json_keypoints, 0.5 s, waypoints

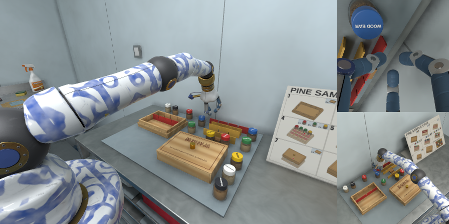R 812 11 941, 38 1 -92, 92 1 39, 21, tips 0 -19 146, 16 9 146, -16 10 146. Base. Camera 69 -336 1282, 69 61 -39, 65 -76 -5
{"arm": {"points": [765.8, 9.1, 1051.6, 792.9, 10.4, 932.9, 831.1, 10.9, 948.8], "thumb": [0.0, -18.9, 146.3], "index": [16.3, 9.1, 146.4], "middle": [-16.1, 9.5, 146.3]}, "base": [0.0, 0.0, 0.000]}

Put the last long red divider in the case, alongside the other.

{"arm": {"points": [768.3, 0.8, 999.3, 799.1, 1.8, 881.4, 836.9, 2.4, 898.6], "thumb": [0.0, -18.4, 146.6], "index": [15.9, 9.5, 146.6], "middle": [-16.4, 9.6, 146.4]}}
